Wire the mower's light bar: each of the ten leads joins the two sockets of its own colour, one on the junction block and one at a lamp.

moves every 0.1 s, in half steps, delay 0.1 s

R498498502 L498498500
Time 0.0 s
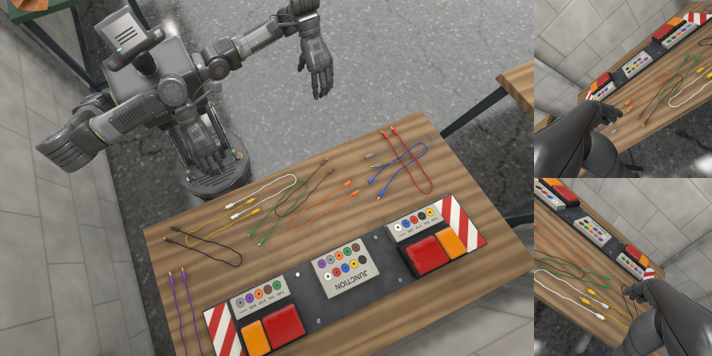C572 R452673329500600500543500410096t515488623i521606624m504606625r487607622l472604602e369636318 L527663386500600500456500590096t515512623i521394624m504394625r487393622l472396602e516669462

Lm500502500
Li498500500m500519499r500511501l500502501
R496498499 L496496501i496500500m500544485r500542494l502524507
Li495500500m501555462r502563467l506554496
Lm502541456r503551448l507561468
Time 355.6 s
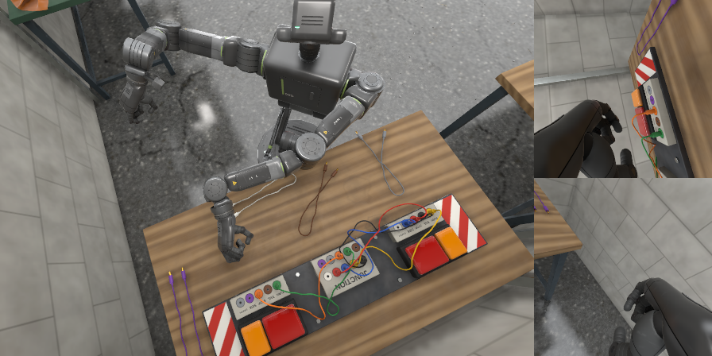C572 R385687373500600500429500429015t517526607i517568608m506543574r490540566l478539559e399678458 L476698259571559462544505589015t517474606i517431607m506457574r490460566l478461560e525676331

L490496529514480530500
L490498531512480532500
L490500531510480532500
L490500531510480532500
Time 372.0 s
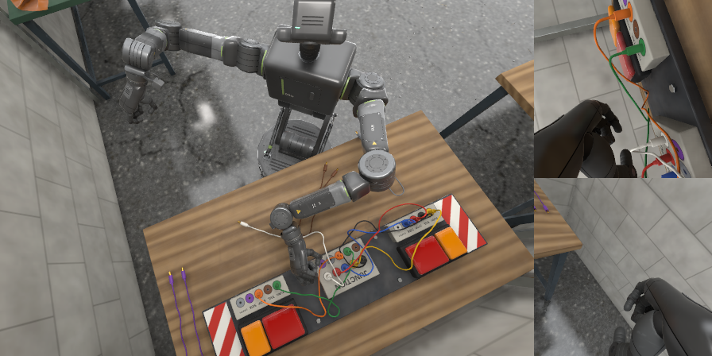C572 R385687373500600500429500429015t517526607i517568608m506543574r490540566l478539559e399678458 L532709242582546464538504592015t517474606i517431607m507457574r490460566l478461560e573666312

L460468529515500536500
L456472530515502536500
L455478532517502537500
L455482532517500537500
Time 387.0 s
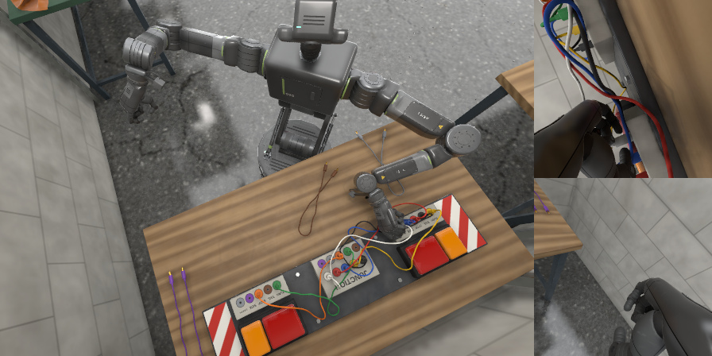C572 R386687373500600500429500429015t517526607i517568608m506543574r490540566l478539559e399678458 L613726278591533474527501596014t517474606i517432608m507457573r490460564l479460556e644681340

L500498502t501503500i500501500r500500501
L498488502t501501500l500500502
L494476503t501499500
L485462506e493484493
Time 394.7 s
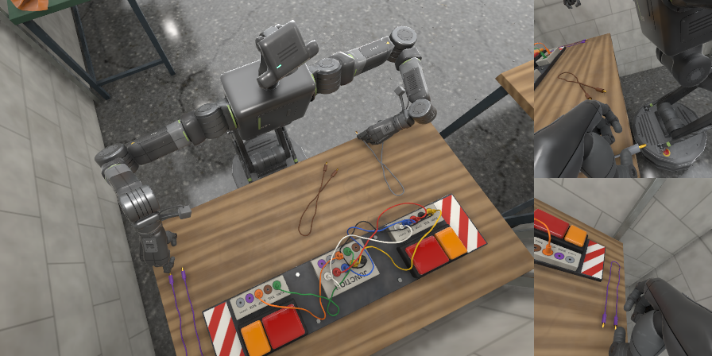C572 R423686257500600500501500400015t517526607i517568608m506543574r490540566l478539559e372678326 L591734377478592533584500554015t517475606i517432608m507457574r490460566l479461560e619688447

hold
L500500500
hold
hold
L502514498500504500500
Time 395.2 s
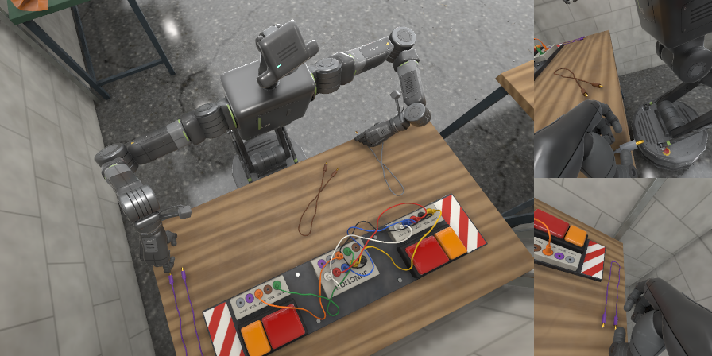C572 R423687257500600500501500400015t517526607i517568608m506543574r490540566l478539559e372678326 L591736377478592533584500554015t517475606i517432608m507457574r490460566l479461560e619689447

L502530498500506500500
L502532498
L502526500
L500518500
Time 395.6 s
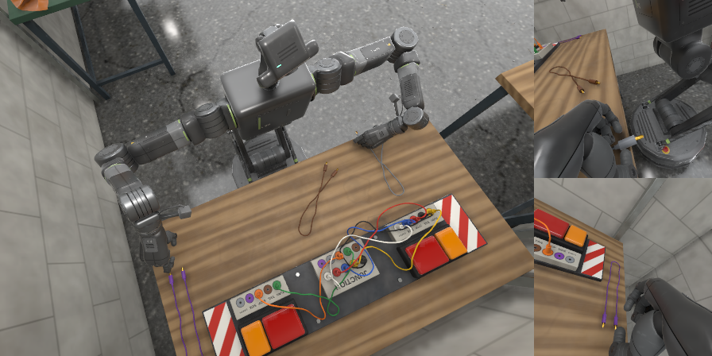C572 R423687257500600500501500400015t517526607i517568608m506543574r490540566l478539559e372678326 L591741376479592533585500552015t517475606i517432608m507457574r490460566l479461560e620688446

L500512500
L500506500
hold
Li500502500
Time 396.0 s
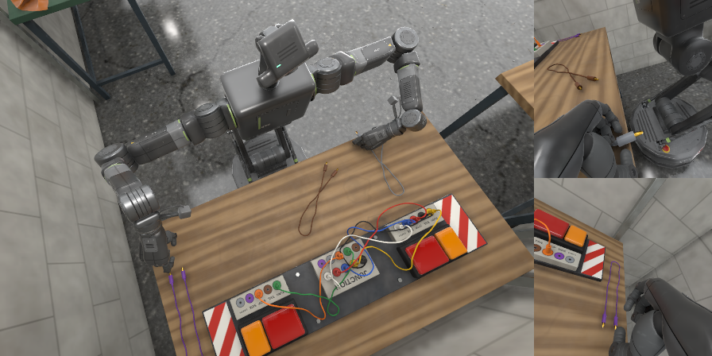C572 R423687257500600500501500400015t517526607i517568608m506543574r490540566l478539559e372678326 L591743376479592533585500552015t518475606i517432607m507457574r490460566l479461560e620688445

Lt500496500i501504499m500500498r500500498l500500498
Lt500493499i501507498m500500497r500500497
Lt500486496i502513495m500500497l500500497
Lt502478490i504519489m500500497r500500497
Lt503475487i505521487m500500497r500500497l501499498
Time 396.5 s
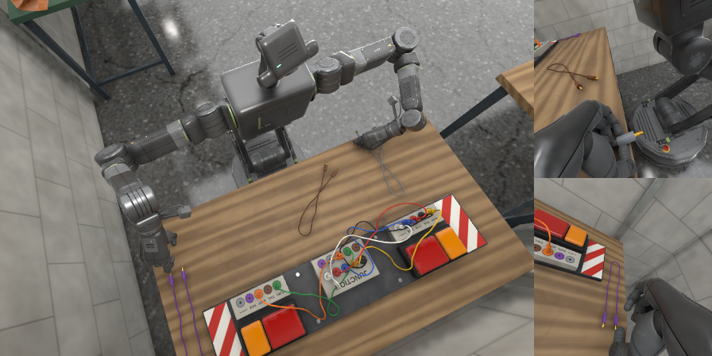C572 R423687257500600500501500400015t517526607i517568608m506543574r490540566l478539559e372678326 L592744376479592533585500552001t518465604i519441604m507457571r490460563l479461557e620688445

Lt502482491i503516491m500500497r500500497l501499498
Lt501486493i503515493m500500497r500500497l501499498
Lt500491496i502512495m500500497l500500498
Lt501489494i502513493m500500497r500499497l500500498
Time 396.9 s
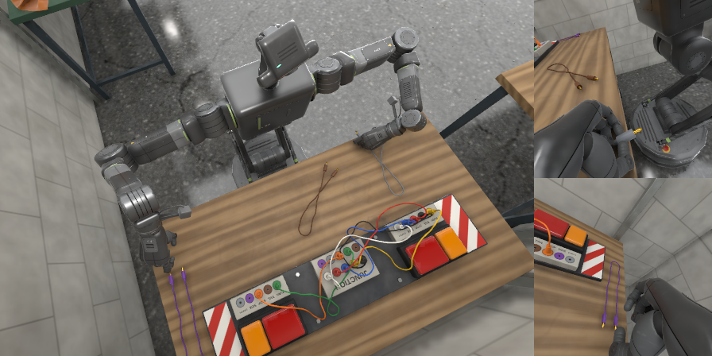C572 R423686257500600500501500400015t517526607i517568608m506543574r490540566l478539559e372678326 L592744376479592533585500552000t518463604i519441606m507457567r490460560l479460554e620688445

Lt501486492i503515491m500500497l500500498
Lt502483489i503518488r500499498l500499498
Lt503480487i500519486m500499498r500499498
Lt504478485i503521484l500499499
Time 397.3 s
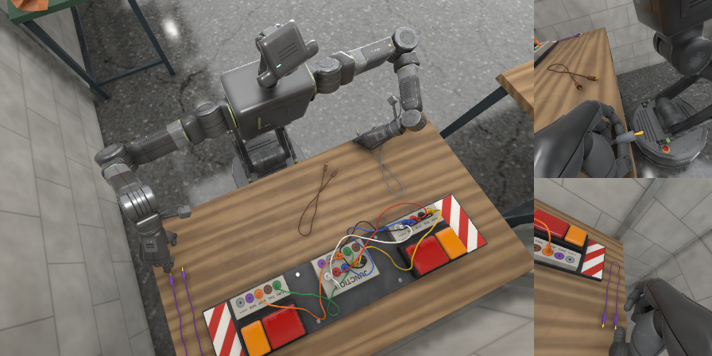C572 R423687257500600500501500400015t517526607i517568608m506543574r490540566l478539559e372678326 L591743376479592533585500552000t517464604i519442606m507457564r490459557l479459552e620688445

L500496500m500499499r499499499l500499499
L500490500r499498499
L500476498t503481488i504520487m500499499
L500460498t502485491i503517489m500499498r500499499l500499499
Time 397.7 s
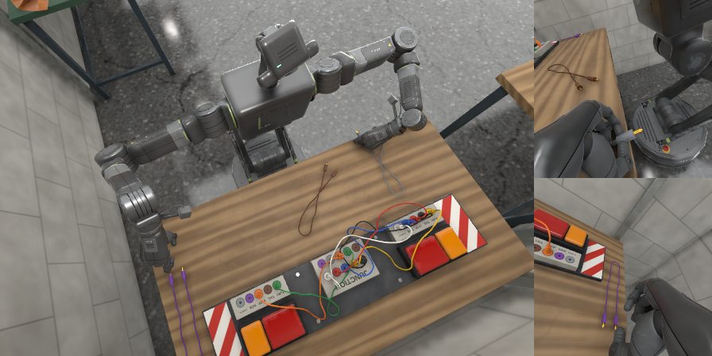C572 R423687257500600500501500400015t517526607i517568608m506543574r490540566l478539559e372678326 L591741376479592533585500552000t518463604i519441606m507455563r490457556l478458551e620688446

L497444492t502489494i503513492r500499498l500499498
L494434485t501493496i501509494l500500499
L490424472496498497500t501493496i502509495r500499500
L483416459489496492500m500500501r500500501l500501501
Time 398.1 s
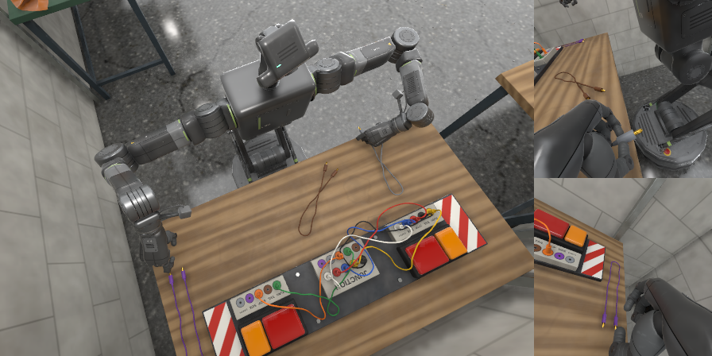C572 R423686257500600500501500400015t517526607i517568608m506543574r490540566l478539559e372678326 L590729373480593532585500553001t518464604i518441606m507454561r490456554l478458549e621687444

L477416445481492487500
L471420432476488485500t501488495i502513494l501500501
L466428421472486482500t502486494i503514493
L465438417470486480500t502483491i502517490e515462451
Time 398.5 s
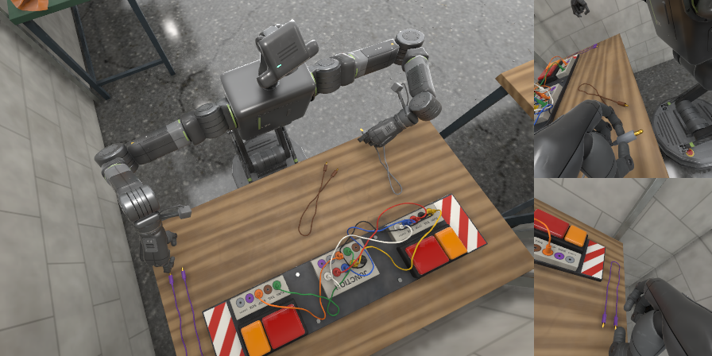C572 R423686257500600500501500400015t517526607i517568608m506543574r490540566l478539559e372678326 L586714361487597518581500558001t518465605i521442607m507454562r490456555l478458550e623684439

L465448413471486478500t503480488i503519487m500501501e511454449
L463456412471486476500t503478486i505521485e510448443
L462464408471484476500t504476484i506523482e508446437
L460470406471484476500t504474482i506524480e503442430
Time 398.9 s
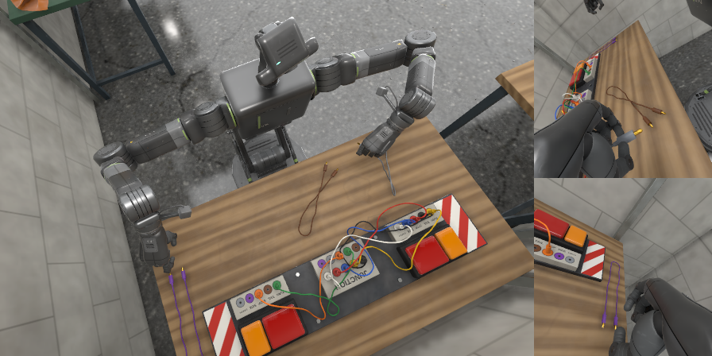C572 R423687257500600500501500400015t517526607i517568608m506543574r490540566l478539559e372678327 L578703340505600496574499567000t518464605i518442607m507455563r490456555l478458550e627672424

L460474404471486476500
L462480406473486474500
L462484406473486472500
L460488404473486472500
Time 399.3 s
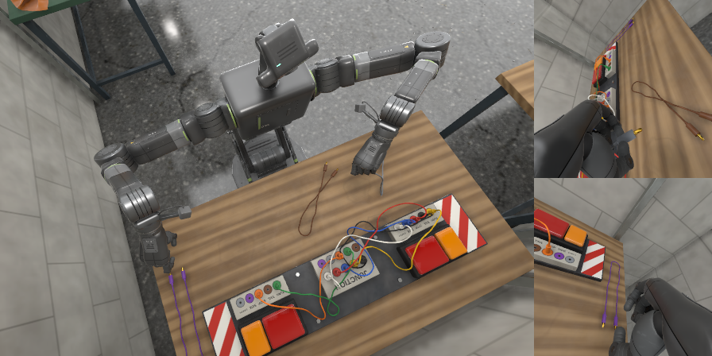C572 R423687257500600500501500400015t517526607i517568608m506543574r490540566l478539559e372678327 L572699322522596481568499573000t518463605i518442607m507455563r490456555l478458550e626662411

L460492404473486472500e461436396
L460498404474484470500e450438390
L462500404476484471500e442450387
L463504402476486471500e433462384
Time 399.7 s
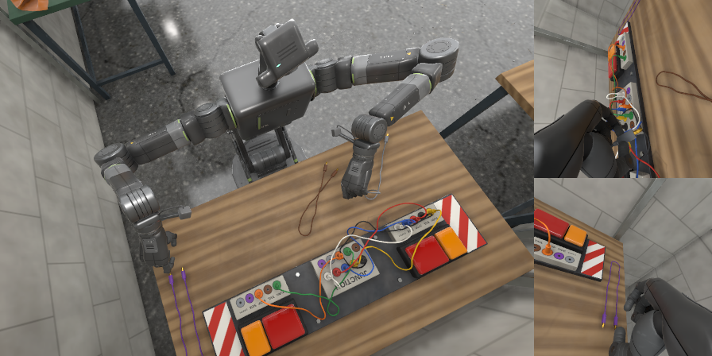C572 R423687257500600500501500400015t517526607i517568608m506543574r490540566l478539559e372678326 L563697299545583468559500581000t518463605i518442607m507455563r490456555l478458550e616646384

L465508402478486469500
L464514404478484467500
L466518407478484467500
L466522407480486467500
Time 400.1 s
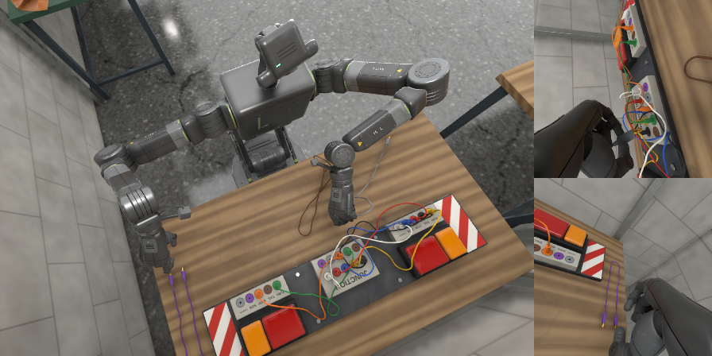C572 R423687257500600500501500400015t517526607i517568608m506543574r490540566l478539559e372678327 L557698281563568463551500586000t518463605i518442607m507455563r490456555l478458550e604643366

L468528409480486467500e396516403
L469536411480484465500
L472544420484486468500t503475483e402554416
Re502500500 L475552428488488472500e423578427
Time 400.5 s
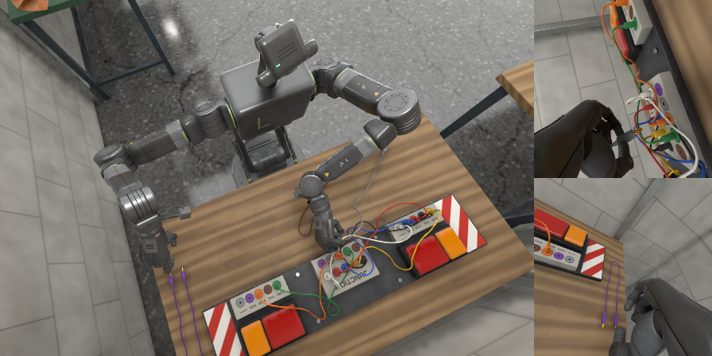C572 R423687257500600500501500400015t517526607i517568608m506543574r490540566l478539559e372678327 L550704262580547463542500591000t518463605i518442607m507455563r490456555l478458550e583646346

L485556448490492481500e454586448
L494558467e478580465
L502540486
hold
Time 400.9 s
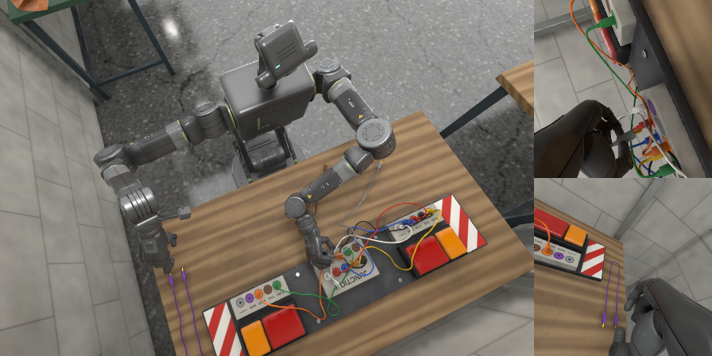C572 R423687257500600500501500400015t517526607i517568608m506543574r490540566l478539559e372678326 L546716251586536465538500593000t518463605i518442607m507455563r490456555l478458550e572663334

L502500502
hold
hold
hold
hold
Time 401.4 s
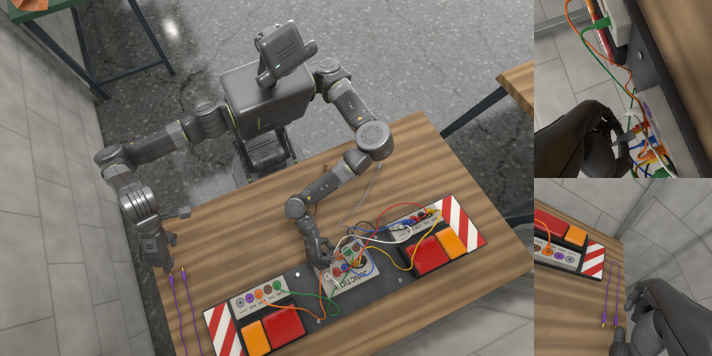C572 R423687257500600500501500400015t517526607i517568608m506543574r490540566l478539559e372678326 L546716251586536465538500593000t518463605i518442607m507455563r490456555l478458550e572664333

L503498504
L505498505
hold
hold
hold
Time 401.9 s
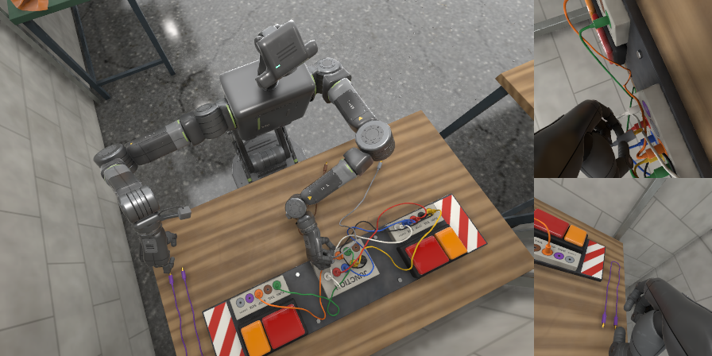C572 R423687257500600500501500400015t517526607i517568608m506543574r490540566l478539559e372678326 L547716252586536465538500593000t518463605i518442607m507455563r490456555l478458550e573664334

hold
Lt503476484i506525479
L500502502500500498500
L501514504499500490500e497526494
L501524504498500486500e495542489
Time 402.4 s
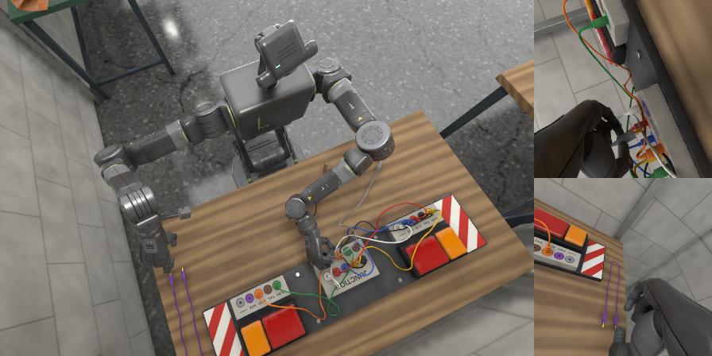C572 R423687257500600500501500400015t517526607i517568608m506543574r490540566l478539559e372678326 L547717252587533465538499593000t518463605i519442607m507455563r490456555l478458550e572665333

L501524504e501542492
L500514502e503528496
Lt503480488i505522483m500499499
L502498502t502484491i504519486m500499498r500499498l500499499
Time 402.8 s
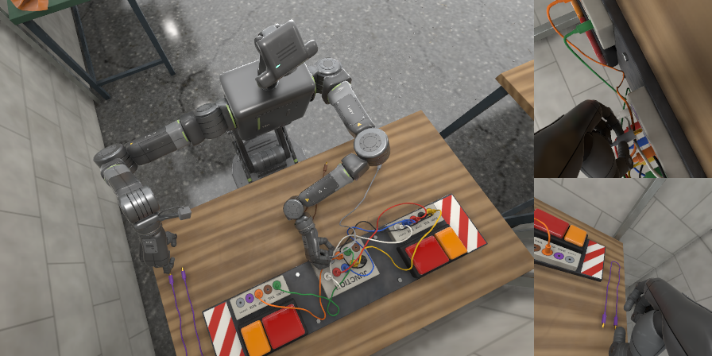C572 R423687257500600500501500400015t517526607i517568608m506543574r490540566l478539559e372678327 L547721252589530464538498593000t518463605i519442607m507455563r490456555l478458550e573671332

L506498499t501488494i503515489e506510501
L513500494t501490496i503513491r500500499e510514501
L515500492m500500501l500501501e508510501
L513496494
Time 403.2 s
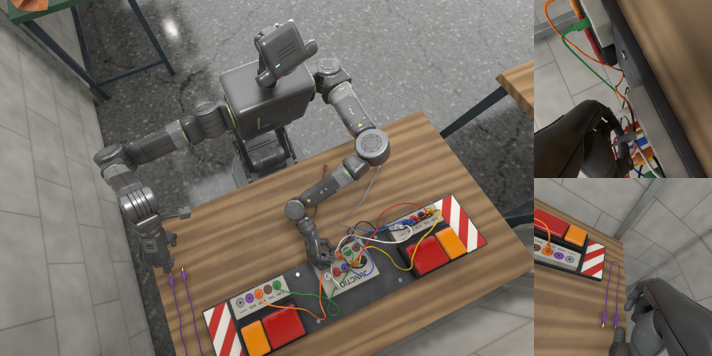C572 R423687257500600500501500400015t517526607i517568608m506543574r490540566l478539559e372678327 L549721251589530464538498593001t518465606i518442607m507454561r490456554l478457549e574673332

L506496497r500500501
hold
hold
hold
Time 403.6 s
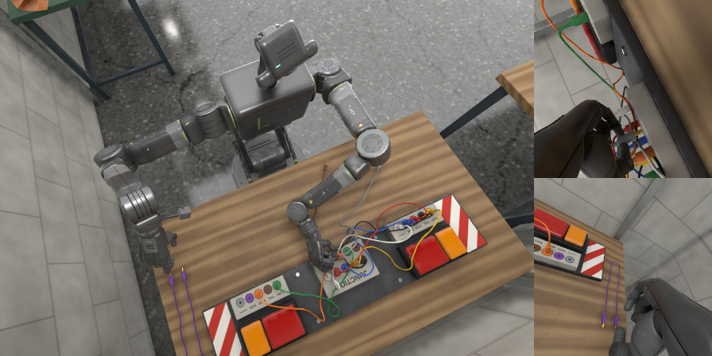C572 R423687257500600500501500400015t517526607i517568608m506543574r490540566l478539559e372678326 L550721250589530464538498593001t518465606i518442607m507454562r490456555l477458550e575673332

hold
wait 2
L499496504
hold
hold
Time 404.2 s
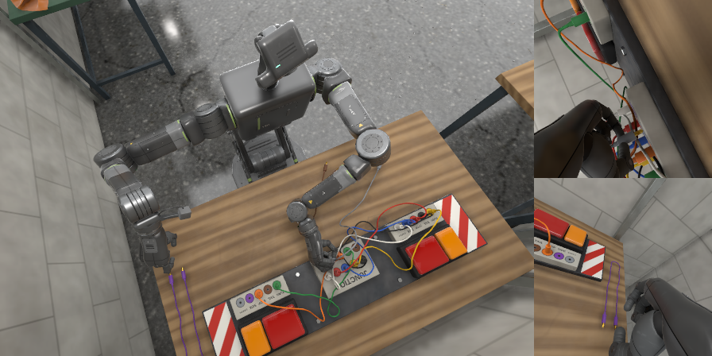C572 R423687257500600500501500400015t517526607i517568608m506543574r490540566l478539559e372678326 L550721250589530464538498593001t518465606i518442607m507454562r490456555l477458551e575673332

hold
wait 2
L500498498
L499498496
L498502498
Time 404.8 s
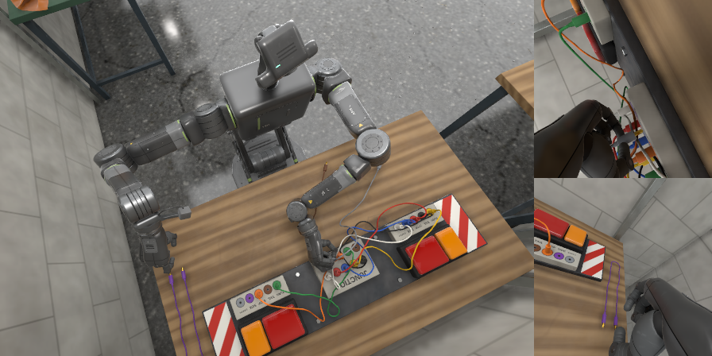C572 R423687257500600500501500400015t517526607i517568608m506543574r490540566l478539559e372678326 L549721249589530464538498593001t518465606i518442607m507454562r490456555l477458551e574673332

L500504502
L502504502
L501504504t502487494i503514490l501500500
L501506504502500502500t502484492i504516488
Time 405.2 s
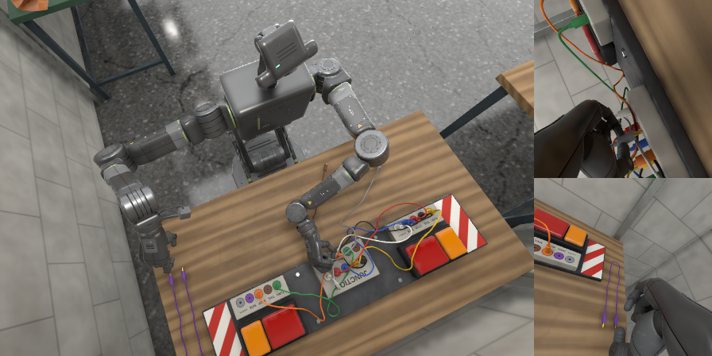C572 R423687257500600500501500400015t517526607i517568608m506543574r490540566l478539559e372678326 L549721249589530464538498593001t518465606i518442607m507454562r490456555l477458551e574674332

L499508504503500506500t503481490i505519486
Lt503479487i505521483
L501508504t504476485i506523481
Lt505474483i506524478
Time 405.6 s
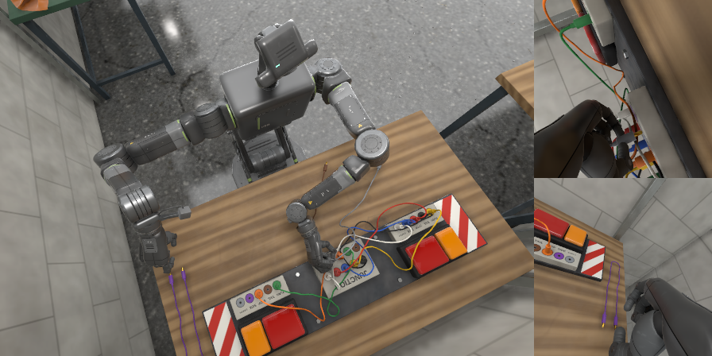C572 R423687257500600500501500400015t517526607i517568608m506543574r490540566l478539559e372678326 L549721249588532465538499593001t517464605i519442607m507454562r490456555l478458551e574674332

Li506524479
Lt505475484
hold
hold
L501498504
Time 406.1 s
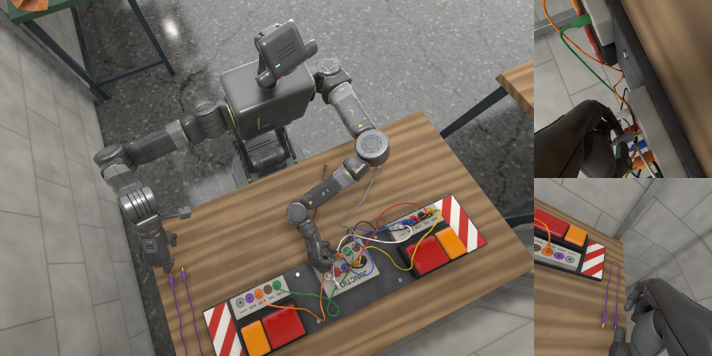C572 R423687257500600500501500400015t517526607i517568608m506543574r490540566l478539559e372678326 L549721249588532465538499593000t517464605i518442607m507454562r490456555l478458551e574674332

L501492506
L503490506
L503492506t505477485i506524480
L503498504t504481489i505521484m500500499
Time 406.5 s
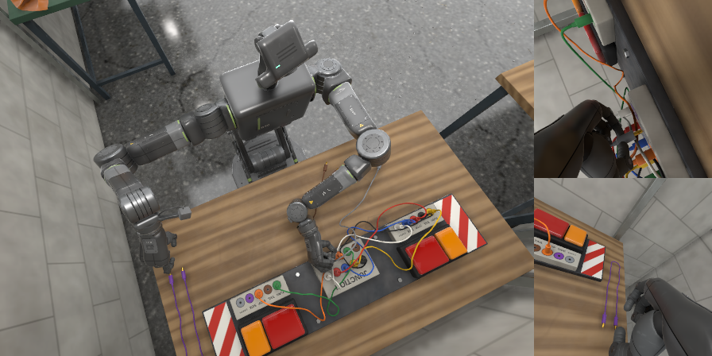C572 R423687257500600500501500400015t517526607i517568608m506543574r490540566l478539559e372678326 L549721250588533465538498593000t518464605i519442607m507454562r490456555l478458551e575673333

L501504504t503485492i504518487m500500498r499499498l500499499
L502508502t501489495i503514490
L502508502t501490496i503513491m499500500r500500499
L502510502t502486494i504516489m500500501r500500501l500501501
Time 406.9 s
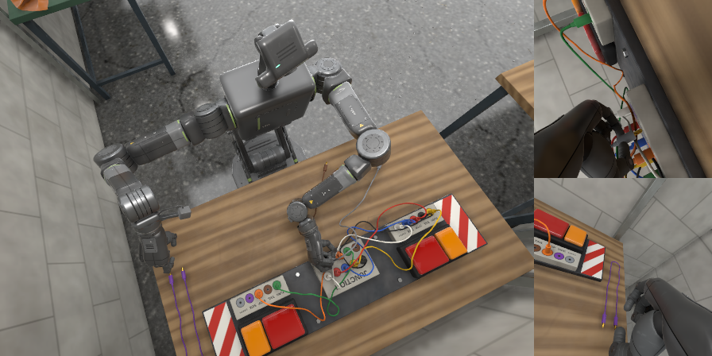C572 R423687257500600500501500400015t517526607i517568608m506543574r490540566l478539559e372678326 L549721250588532465538499593001t518465606i519442607m507454560r490456554l478457550e575674333

Lt503483492i504518487m500500502
Lt504480489i505520484r500501501l501501501
Lt504478487i505522482
Lt504476485i506523480
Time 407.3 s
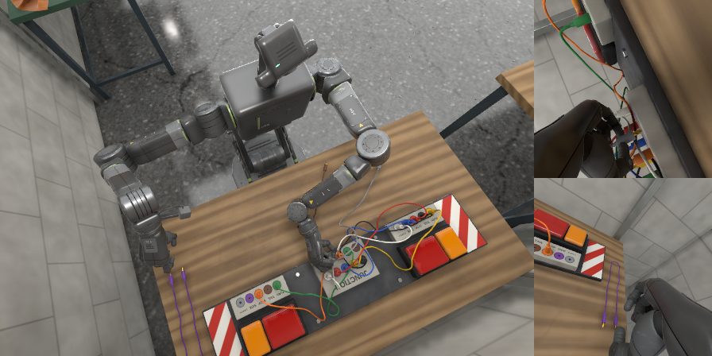C572 R423687257500600500501500400015t517526607i517568608m506543574r490540566l478539559e372678326 L549721250588532465538499593001t517464605i519442607m507454562r490457555l478458551e575674333

Lt505475484i507524478
hold
hold
L504508503
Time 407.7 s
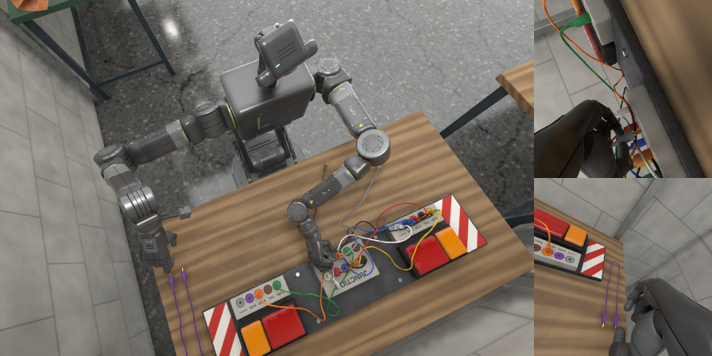C572 R423687257500600500501500400015t517526607i517568608m506543574r490540566l478539559e372678326 L549721250588532465538499593001t517464605i519442607m507454562r490457556l478458551e575674333

hold
L503508504
L501508506
L497508506
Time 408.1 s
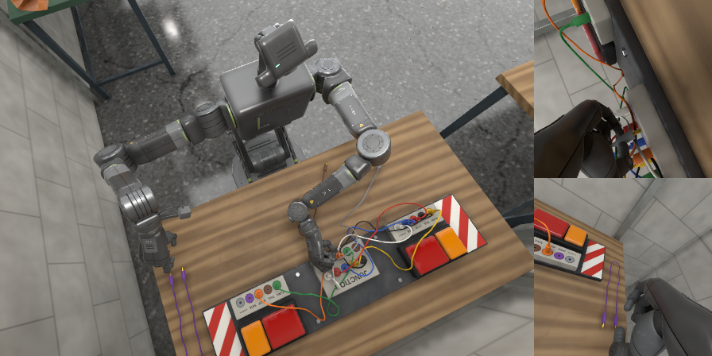C572 R423687257500600500501500400015t517526607i517568608m506543574r490540566l478539559e372678326 L550722250588532465538499593000t518464605i518442607m507454562r490457556l478458551e575674333

L495508505
L496508503
L498510500
L500510498
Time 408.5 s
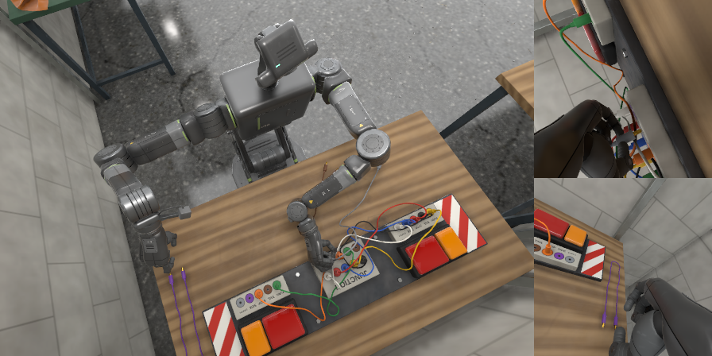C572 R423687257500600500501500400015t517526607i517568608m506543574r490540566l478539559e372678326 L549721250588532465538499593001t517464605i519442607m507454562r490457556l478458551e575675332

L502510500
L502510502
L501512504
hold
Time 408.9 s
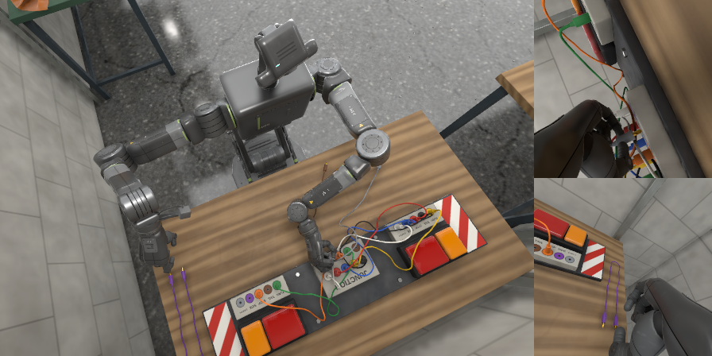C572 R423687257500600500501500400015t517526607i517568608m506543574r490540566l478539559e372678326 L549722249588532465538499593000t517464605i518442607m507454562r490457556l478458551e575675332

hold
L499510504
L499506504
L499500504
